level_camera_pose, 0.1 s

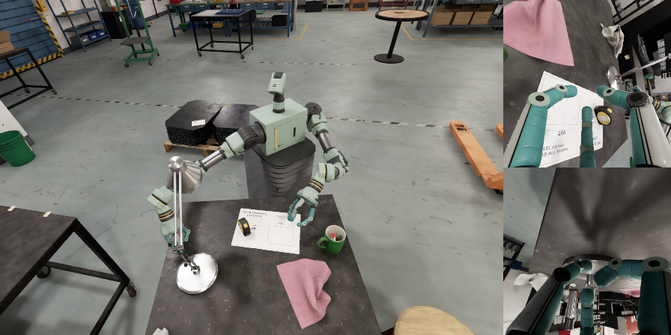R -359 927 546, 27 83 -49, 96 -21 17, 10, tips 0 0 146, 17 9 109, -17 9 109. L 122 838 613, -59 50 -63, -34 -87 -37, 35, tips 0 26 147, 22 -13 147, -22 -13 147. Camera 1819, -4 66 75, 100 6 0
R410732386527583451596479517010t500500500i500500500m500500500 L530709403441550437466413463035t500500500i500500500m500500500

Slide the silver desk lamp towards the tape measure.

R410733386527583451596479517009i500500499 L530710403441550437466413463035t500499500
